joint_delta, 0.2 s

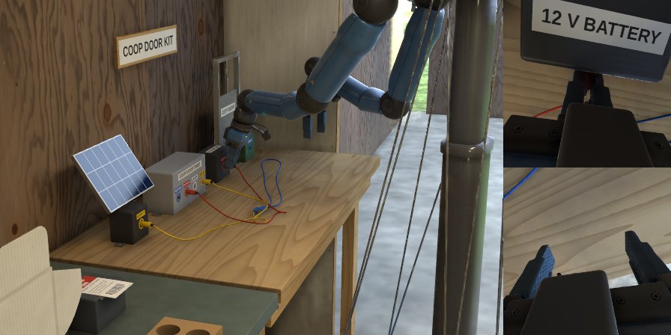R joints 8 11 102 0 -113 -8, 487 -272 123, 0 0 -100, 0 -100 0, 94. L joints -23 34 52 -10 -72 36, 649 15 56, 29 6 -96, 20 -98 0, 13. Torso joints 801. Base. Camera -686 2078 732, 50 -82 -27, -86 -52 -1

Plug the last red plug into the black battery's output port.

R499504493500502501500 L507525453497528499488 B500500500
